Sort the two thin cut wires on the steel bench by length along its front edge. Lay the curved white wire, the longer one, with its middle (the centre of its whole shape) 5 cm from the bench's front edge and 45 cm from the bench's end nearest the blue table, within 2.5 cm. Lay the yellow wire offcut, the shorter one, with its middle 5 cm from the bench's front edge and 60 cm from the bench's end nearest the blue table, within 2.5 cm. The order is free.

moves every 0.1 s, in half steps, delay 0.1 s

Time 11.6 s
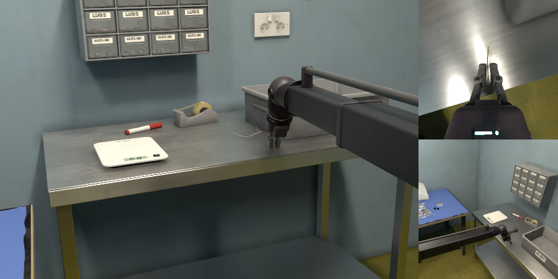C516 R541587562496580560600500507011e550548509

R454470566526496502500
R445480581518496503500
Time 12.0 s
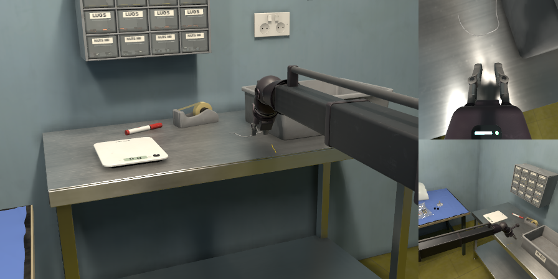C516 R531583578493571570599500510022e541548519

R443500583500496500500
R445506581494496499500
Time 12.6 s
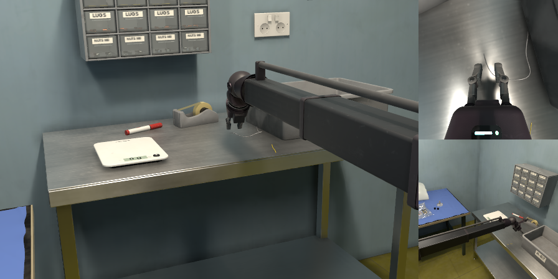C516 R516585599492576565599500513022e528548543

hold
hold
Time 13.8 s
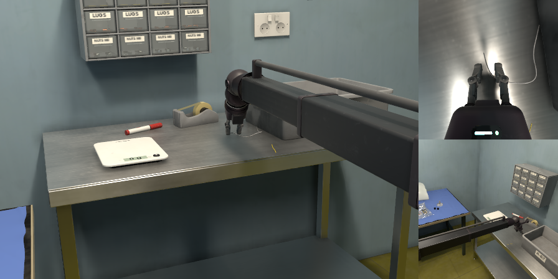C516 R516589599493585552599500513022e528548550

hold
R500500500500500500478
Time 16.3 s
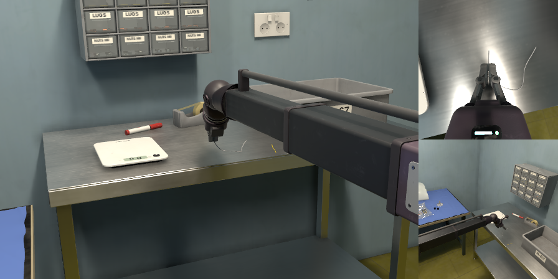C516 R498585557491576564599500513000e512548502

R486522472478500499500
R494514489486500500500
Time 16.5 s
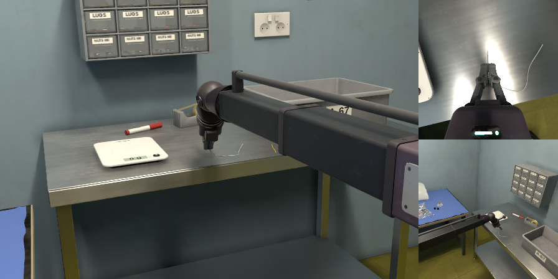C516 R496588552493582556599500513000e511548502

hold
hold
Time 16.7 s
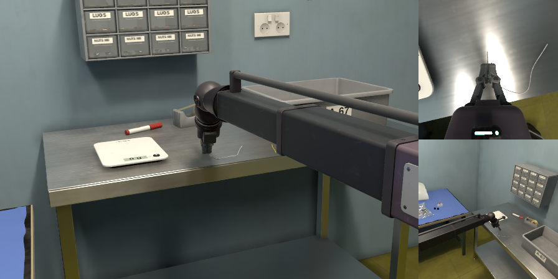C516 R495589551493584553599500513000e510548503

hold
R500500500500500500522
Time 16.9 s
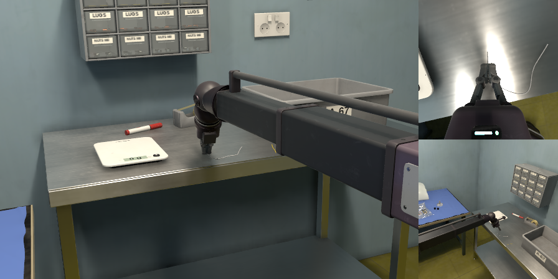C516 R495589551493585553599500513000e510548503

hold
hold
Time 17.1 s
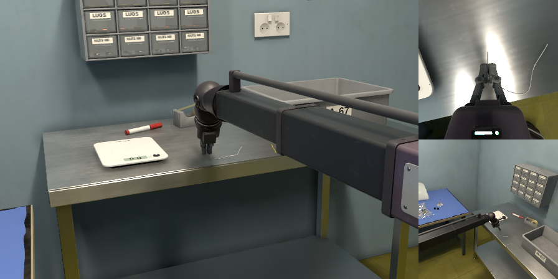C516 R495589551493585553599500513008e510548503

hold
R500498500502500500500
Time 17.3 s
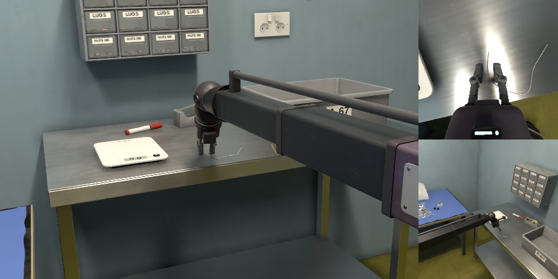C516 R495589551493585553599500513022e510548503

R501486496514500502500
R503472490528500502540
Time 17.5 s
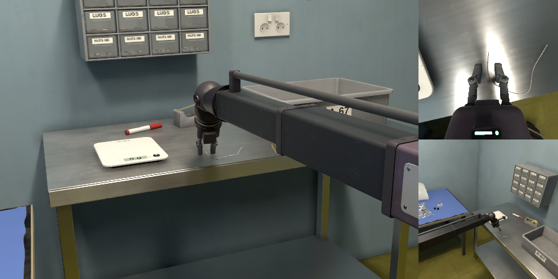C516 R495589551493584554599500513022e511548501

R507458479538500504540
R513452466540500504540
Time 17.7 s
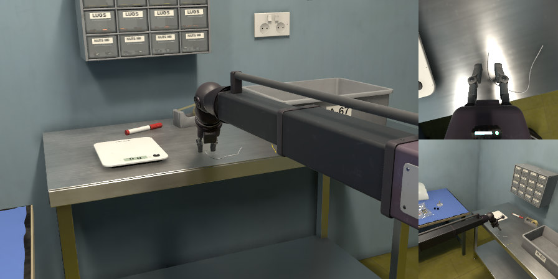C516 R496585550492577564599500513025e512548494

R523454441536500505540
R530462422528500504530
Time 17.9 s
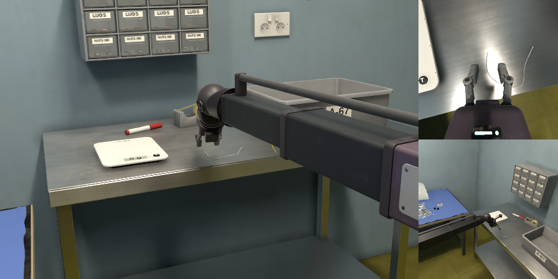C516 R498580546490566574599500513047e515548484

R535474414518500503500
R535484414512500502500
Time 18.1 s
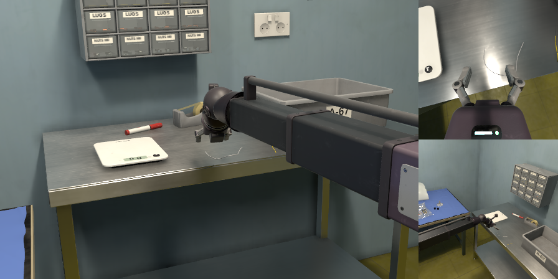C516 R501577537489559580599500513070e519548473

R529490429
R522496449
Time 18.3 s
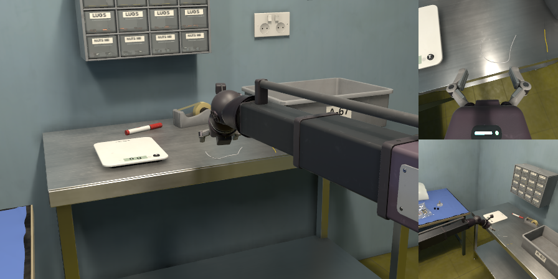C516 R505575528489556582599500513070e523548464

R510498475500500500500
R503498492
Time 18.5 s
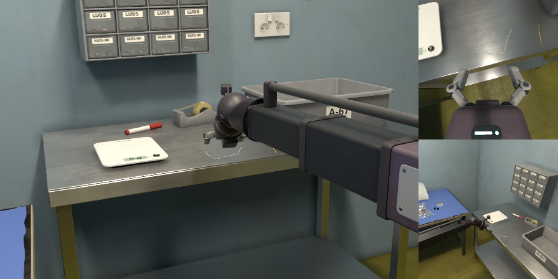C516 R507575523489556582599500513070e524548460

hold
hold
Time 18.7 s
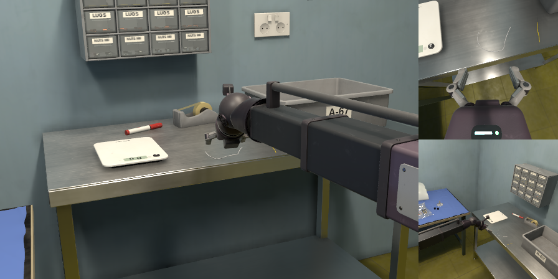C516 R507575523489556582599500513070e524548460

hold
hold
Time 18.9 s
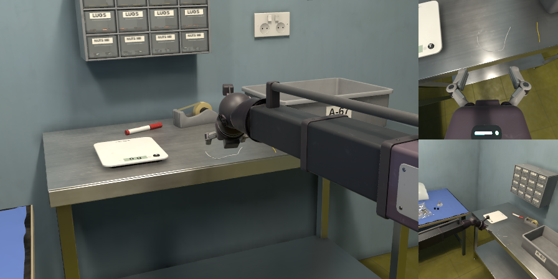C516 R507575523489556582599500513070e524548460

hold
hold
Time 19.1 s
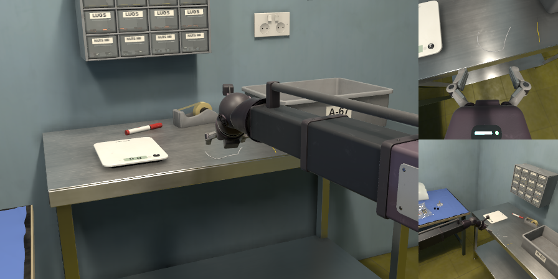C516 R507575523489556582599500513070e524548460

hold
hold
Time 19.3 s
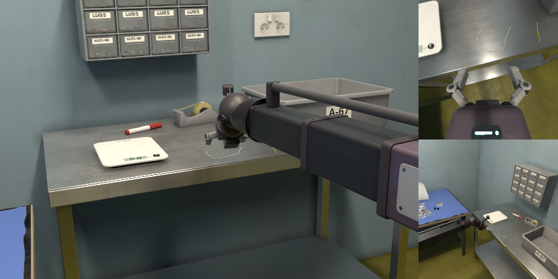C516 R507575523489556582599500513070e524548460

done
